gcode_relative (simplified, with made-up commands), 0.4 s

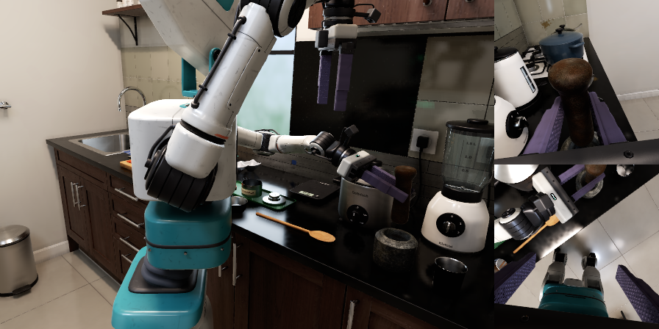R 372 29 432, 0 0 -100, 0 -100 0, 128. L 581 8 205, 67 -66 -34, -70 -71 0, 39. Base. Camera 125 -754 511, 6 96 -29, 100 -6 2

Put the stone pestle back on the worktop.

T2 G91 G1 X-22.5 Y58.8 Z23.2 A13.6 B16.5 C13.1 S28.9
